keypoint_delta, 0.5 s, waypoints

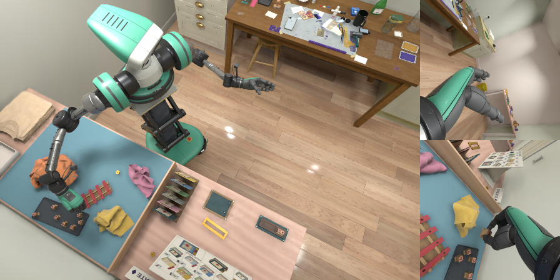R -652 1197 170, -17 95 -27, 85 0 -53, 4, tips 15 34 124, 16 60 125, 7 45 63, -10 42 56, -22 42 51. L 300 1061 774, 64 -18 -74, -76 -27 -59, 96, tips 15 12 123, 21 -106 124, 4 -106 125, -13 -107 122, -28 -104 102. Base. Camera 1390, -1 91 41, 100 1 0

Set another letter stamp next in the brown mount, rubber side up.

R505496502507500495500500501t502517495i503485494m500500500r500500501l501499501 L500500500 B500500500
